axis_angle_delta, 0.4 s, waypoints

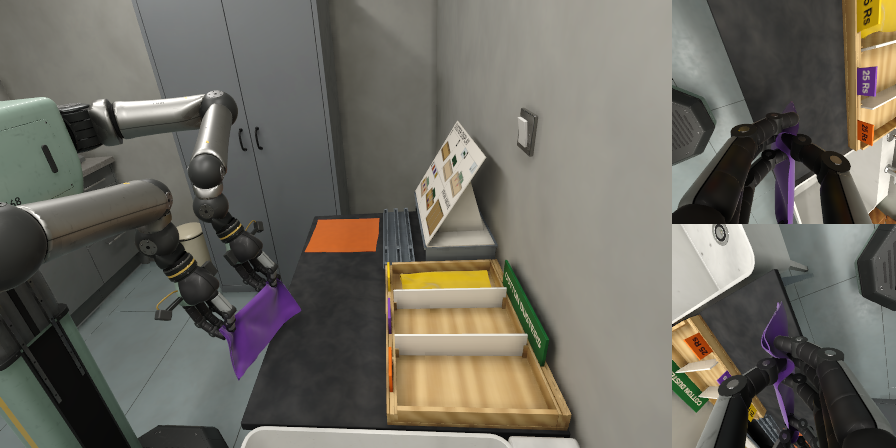R 489 -56 155, 36 0 -93, -89 31 -34, 0, tips 0 -6 145, 23 -2 143, 0 10 150, -23 -2 145. L 539 100 151, 41 0 -91, 86 -31 39, 0, tips 0 6 144, 23 6 143, 0 -10 148, -23 2 144. Base. Camera 842 -637 682, -15 88 -45, 99 11 -11

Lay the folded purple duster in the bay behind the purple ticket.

right position: -1.5 7.4 4.8; rotation: 0.29 0.26 -0.92 26.1; thumb: 0.0 1.3 -0.7; index: 0.0 0.0 0.1; middle: 0.0 -1.7 -0.7; ring: 0.0 -0.2 -0.1
left position: 4.4 3.6 4.8; rotation: 0.37 0.21 -0.90 25.6; thumb: 0.0 -1.2 -0.6; index: 0.0 -0.1 0.0; middle: 0.0 1.3 -0.5; ring: 0.0 0.2 -0.1
base: 0.0 0.0 0.0
